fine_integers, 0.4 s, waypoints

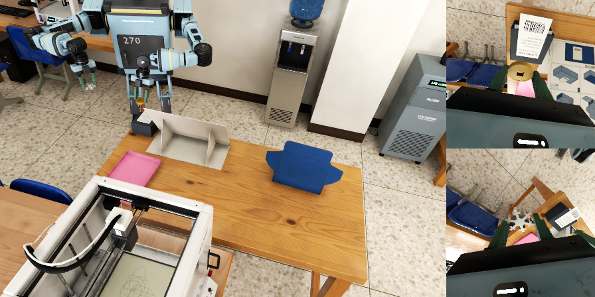R 394 -244 262, 13 9 -99, -58 82 0, 50. L 428 17 198, 29 -15 -95, 43 90 -1, 50. Base. Camera 1880 292 1219, -72 10 -69, 8 100 6
39442,-24365,26211,-9072,28461,757,4986,42758,1729,19814,6128,27521,-1200,4961,0,0,0

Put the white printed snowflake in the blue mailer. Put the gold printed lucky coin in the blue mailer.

39506,-24371,26182,-9075,28468,755,4798,42758,1718,19815,6127,27518,-1205,4695,-121,4970,-889
